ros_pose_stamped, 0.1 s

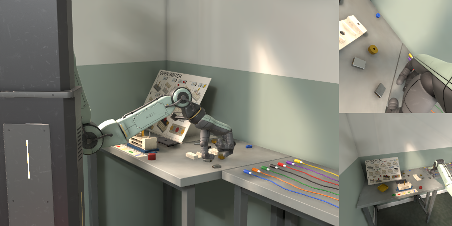R 254 -532 36, -24 -17 -95, 49 -87 3, 21, tips 22 28 128, 23 85 130, 8 52 90, -14 49 80. Base. Camera -1562 -491 545, 98 7 -19, 7 -100 0
pose: {position: {x: 0.2540, y: -0.5318, z: 0.0361}, orientation: {x: 0.957, y: 0.249, z: -0.140, w: 0.054}}
gripper: {position: 0.0210}
thumb: {thumb_x: 0.0220, thumb_y: 0.0284, thumb_z: 0.1283}
index: {index_x: 0.0225, index_y: 0.0846, index_z: 0.1301}
middle: {middle_x: 0.0079, middle_y: 0.0524, middle_z: 0.0899}
ring: {ring_x: -0.0136, ring_y: 0.0488, ring_z: 0.0797}
base: {forward: 0.0000, left: 0.0000, turn_left: 0.000}

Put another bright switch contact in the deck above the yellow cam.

pose: {position: {x: 0.2570, y: -0.5308, z: 0.0319}, orientation: {x: 0.957, y: 0.249, z: -0.140, w: 0.054}}
gripper: {position: 0.0209}
thumb: {thumb_x: 0.0219, thumb_y: 0.0283, thumb_z: 0.1283}
index: {index_x: 0.0224, index_y: 0.0844, index_z: 0.1295}
middle: {middle_x: 0.0079, middle_y: 0.0524, middle_z: 0.0905}
ring: {ring_x: -0.0136, ring_y: 0.0491, ring_z: 0.0796}
